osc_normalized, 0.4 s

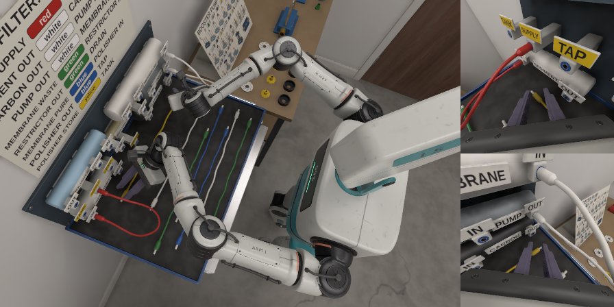R 656 -203 74, 50 -50 -71, -71 -71 0, 24. L 670 203 34, 42 56 -71, 80 -60 0, 35. Base. Camera 342 349 1030, 5 -38 -92, -93 -36 10

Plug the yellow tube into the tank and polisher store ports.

[0.000, 0.000, 0.000, 0.000, 0.000, 0.000, 0.63, 0.005, 0.006, -0.096, 0.003, 0.004, 0.006, 0.45, 0.000, 0.000, 0.000]
